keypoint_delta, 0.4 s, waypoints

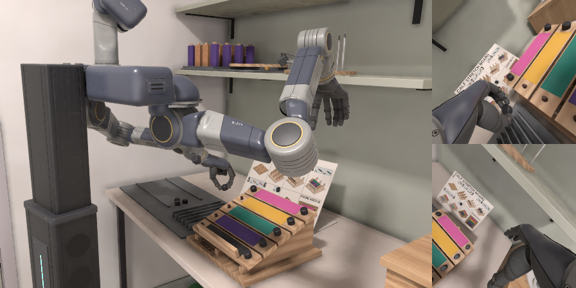R 296 151 980, 0 100 0, 66 0 75, 96, tips 15 -12 123, 21 106 124, 4 106 125, -13 107 122, -28 104 102. L 39 441 1293, 22 96 16, -95 25 -20, 17, tips 16 -30 124, 23 -62 125, 6 -62 125, -10 -41 57, -22 -41 51. Base. Camera 604, 0 21 98, 100 -2 0

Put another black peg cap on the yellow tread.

R500500500 L544498439529493511500498504t501488497i499505499m500506498r499498499l500499499 B500500500
